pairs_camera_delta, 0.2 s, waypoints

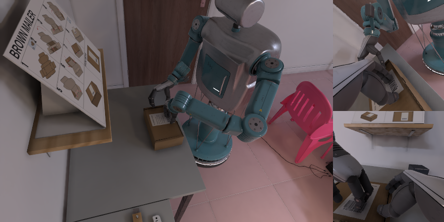R -36 -29 1024, -11 99 12, -97 -7 -25, 45, tips 15 17 124, 21 77 125, 4 77 125. L 16 34 975, -12 73 68, 31 67 -67, 37, tips 15 -21 124, 21 -75 126, 4 -72 125. Base. Camera 822, 9 -67 -73

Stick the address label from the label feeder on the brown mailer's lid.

R: position x=+0 y=+4 z=+4 rotation rx=+0.5 ry=+0.7 rz=-0.5 thumb thumb_x=+0 thumb_y=+0 thumb_z=+0 index index_x=+0 index_y=+0 index_z=+0 middle middle_x=-1 middle_y=+0 middle_z=+1 | L: position x=-21 y=+13 z=-10 rotation rx=-0.4 ry=+0.4 rz=-0.3 grip=-2 thumb thumb_x=+0 thumb_y=+0 thumb_z=+0 index index_x=+1 index_y=+4 index_z=-1 middle middle_x=+0 middle_y=+0 middle_z=+0
